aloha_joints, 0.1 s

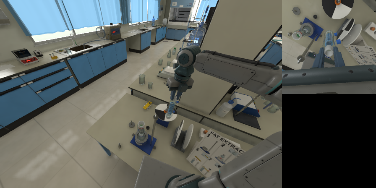R joints 54 40 110 106 -37 90 34, 412 128 482, 0 0 -100, 47 -88 0, 21. Torso joints 565. Base. Camera 3 178 843, 70 25 -67, 34 -94 0
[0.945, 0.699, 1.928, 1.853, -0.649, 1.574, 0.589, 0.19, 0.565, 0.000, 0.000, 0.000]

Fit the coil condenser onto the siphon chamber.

[0.787, 0.700, 1.943, 1.853, -0.646, 1.583, 0.488, 0.00, 0.564, 0.000, 0.000, 0.000]
